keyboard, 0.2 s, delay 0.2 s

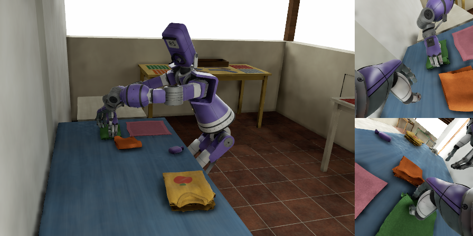R -352 743 1807, -1 100 0, 27 0 -96, 13, tips 17 40 119, 20 65 123, 4 71 124, -13 73 121. L -354 618 1613, 1 100 0, 74 -1 -68, 30, tips 15 -24 124, 21 -69 126, 4 -70 126, -12 -70 122. Base. Camera 1560, 1 32 95, 100 -5 0

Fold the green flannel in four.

R> f1 w2 x7 thumb -1 -13 6 index 0 7 4 middle 0 2 2 ring 0 2 0
